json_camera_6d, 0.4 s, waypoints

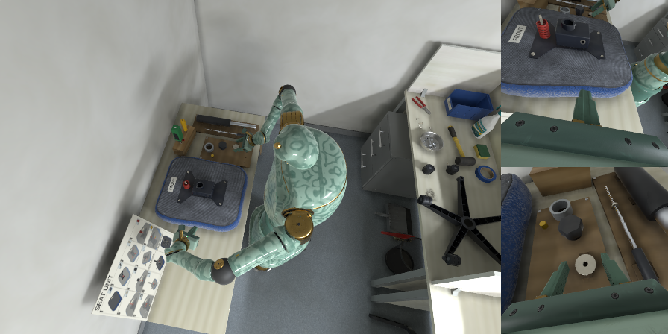R -86 -135 1755, -75 19 63, 17 -87 46, 60. L -277 308 1371, 23 -30 93, 94 32 -13, 0. Base. Camera 1517, 4 -47 -88
{"right": {"position": [-0.086, -0.135, 1.755], "rotation": [-0.638, -0.459, -0.618, 0.175, -0.869, 0.464], "gripper": 0.060}, "left": {"position": [-0.277, 0.308, 1.371], "rotation": [0.260, -0.898, -0.355, 0.938, 0.322, -0.130], "gripper": 0.000}, "base": [0.000, 0.000, 0.000]}

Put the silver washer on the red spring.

{"right": {"position": [-0.089, -0.131, 1.763], "rotation": [-0.639, -0.458, -0.618, 0.175, -0.869, 0.464], "gripper": 0.060}, "left": {"position": [-0.277, 0.308, 1.371], "rotation": [0.259, -0.898, -0.356, 0.938, 0.322, -0.130], "gripper": 0.000}, "base": [0.000, 0.000, 0.000]}
